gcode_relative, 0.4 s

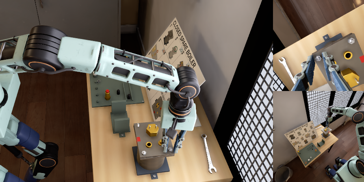R 648 -175 939, 0 0 -100, -99 15 0, 22. Base. Camera 458 -718 1735, 8 71 -70, 100 -7 5

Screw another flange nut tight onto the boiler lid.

G91 G1 X-0.7 Y-0.2 Z0.5 A-0.1 B-0.1 C46.4 S22.2
